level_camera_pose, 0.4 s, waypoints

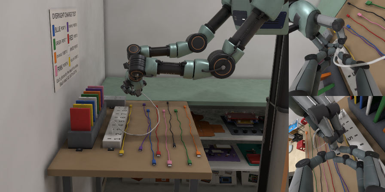R -44 396 1433, 3 70 -72, -89 34 30, 0, tips 0 -11 129, 12 13 131, -12 -2 128. L -52 374 1412, -13 62 77, 60 67 -44, 2, tips 0 11 146, 12 -11 147, -12 -5 147. Base. Camera 1398, 0 27 96, 100 -1 0
R489599608503570428411534530000t500500500i500500500m500500500 L487594603487562577560567456002t500500500i500500500m500500500 B500500500

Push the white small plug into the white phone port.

Rt500508495i500490495m500499499 L487594603488562577560567455000t500478488i500517492m500517491 B499499499
